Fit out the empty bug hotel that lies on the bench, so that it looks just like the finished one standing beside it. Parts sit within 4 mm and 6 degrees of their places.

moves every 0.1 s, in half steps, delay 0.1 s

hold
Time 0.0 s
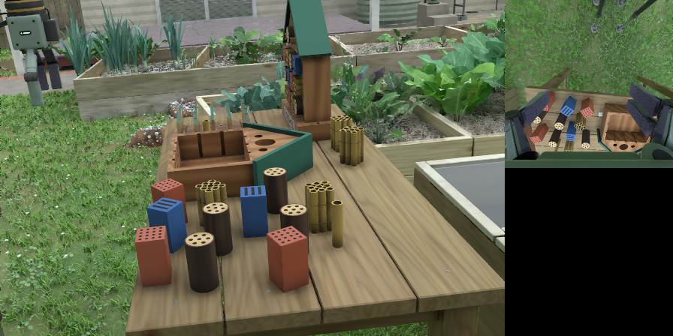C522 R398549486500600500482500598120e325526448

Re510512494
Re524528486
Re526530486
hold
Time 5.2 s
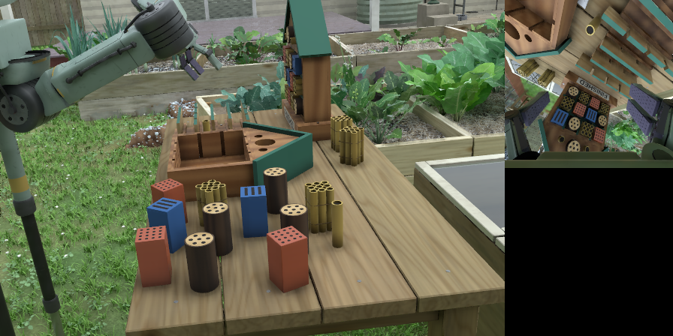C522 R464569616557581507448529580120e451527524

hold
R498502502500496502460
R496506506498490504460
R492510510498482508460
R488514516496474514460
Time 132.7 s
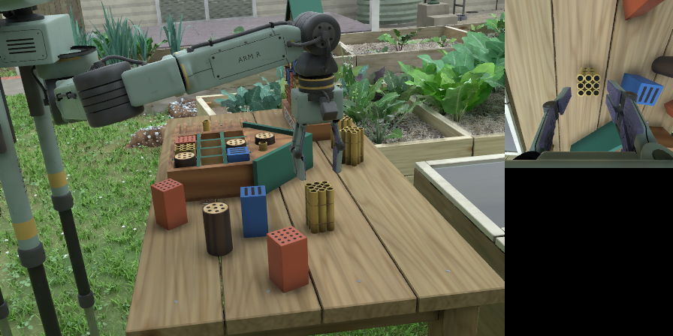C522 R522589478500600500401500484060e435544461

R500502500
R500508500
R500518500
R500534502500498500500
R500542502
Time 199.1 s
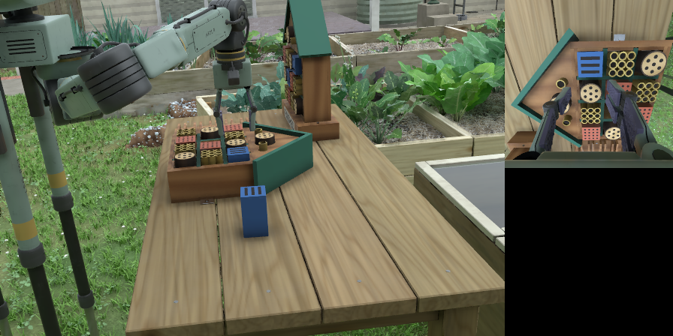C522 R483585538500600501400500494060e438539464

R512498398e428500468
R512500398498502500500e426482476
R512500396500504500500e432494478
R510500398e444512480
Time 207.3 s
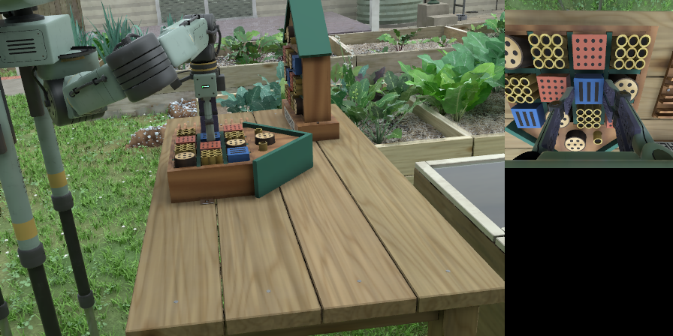C522 R466594560500600500492500600047e448536471

R500500500500502500528
hold
R500500500500500500500
hold
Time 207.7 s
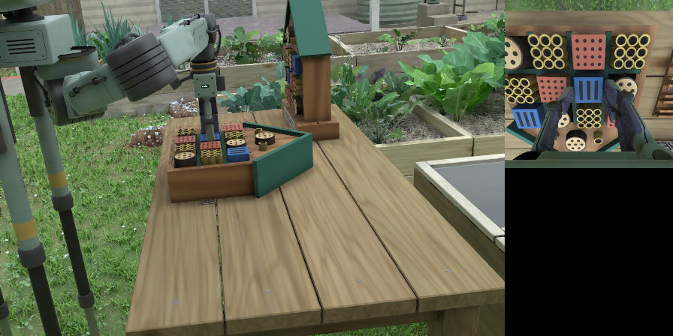C522 R466594560500600500493500600060e447536471

hold
hold
hold
hold
R500492500
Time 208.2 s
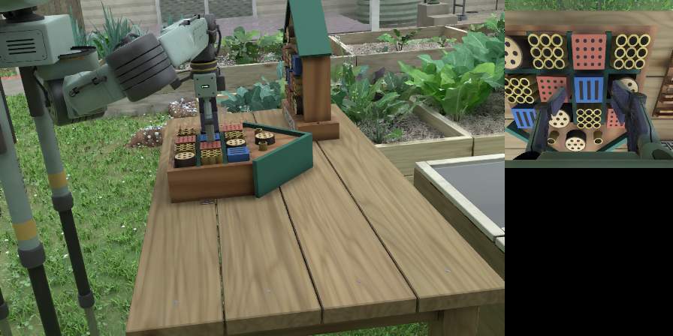C522 R466594560500600500492500600076e448536471

R500480500
R500460500
R500438500
R500422500
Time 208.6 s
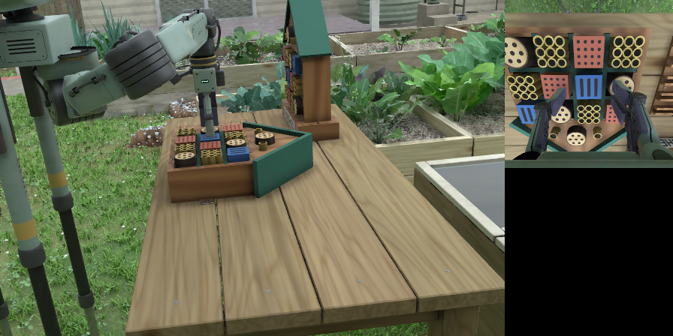C522 R466589560500600500492500600076e447535472

R500418500e490462510
R500430500
R500452500
R500474500
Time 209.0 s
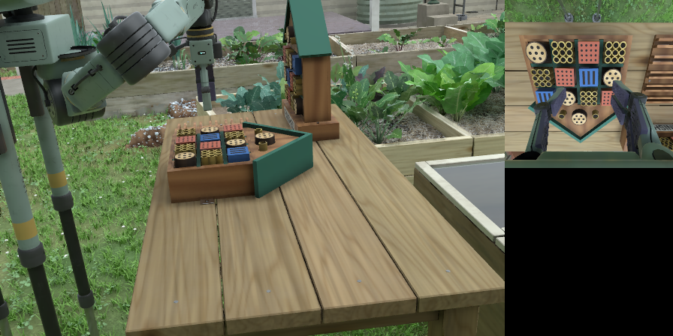C522 R466572560500600500492500600076e445527473

R502488500
hold
R500500500
hold
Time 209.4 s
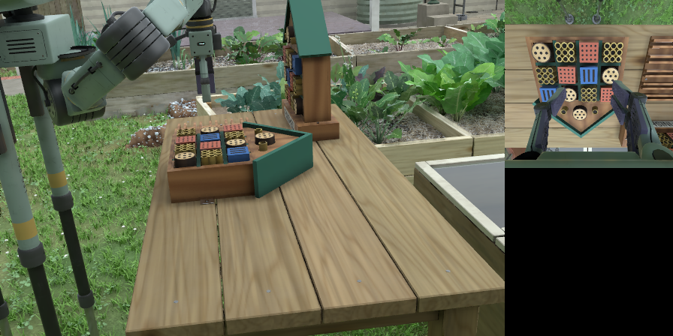C522 R466569560500600500492500600076e445527474

hold
hold
hold
hold
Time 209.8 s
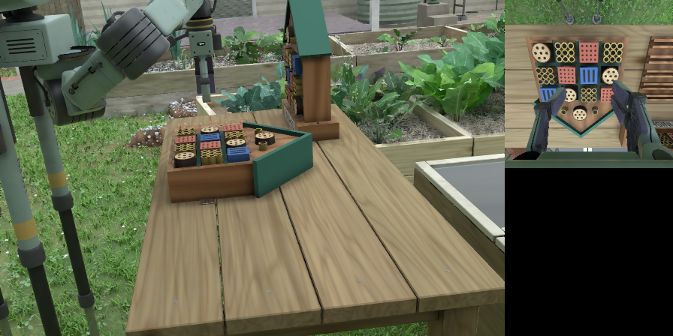C522 R466569560500600500492500600076e445527474

hold
hold
hold
hold
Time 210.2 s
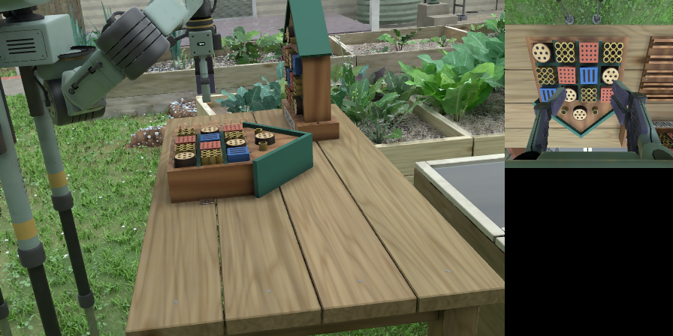C522 R466569560500600500492500600076e445527474

done
